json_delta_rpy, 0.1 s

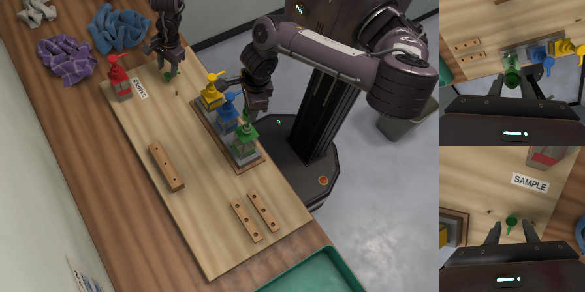R 452 -269 95, 11 0 -99, 35 -94 4, 46. L 377 104 277, 0 0 -100, -34 -94 0, 36. Base. Camera 770 558 1168, -26 -40 -88, -86 50 3

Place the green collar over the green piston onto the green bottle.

{"left": {"position": {"x": -0.1, "y": 0.3, "z": -2.7}, "grip": 0.28}}
